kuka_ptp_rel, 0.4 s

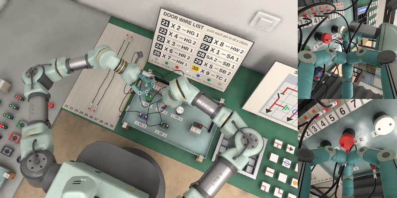R joints 91 26 -95 101 -115 90 18, 487 -51 130, 0 16 -99, -86 -50 -8, 0, tips 0 -9 132, 5 3 131, -8 6 133. L joints 68 42 -69 101 -84 61 -36, 501 32 196, 1 -85 -53, 43 -48 77, 0, tips 0 5 133, 6 -5 134, -10 -6 130. Torso joints 387. Base. Camera 191 -98 1196, 24 11 -96, 41 -91 0

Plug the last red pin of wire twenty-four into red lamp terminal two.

R: PTP_REL {A1 -1.86, A2 0.12, A3 -0.12, A4 -0.77, A5 -0.05, A6 -1.34, A7 -0.38}
R: GRIP(14.7)
L: GRIP(0.0)
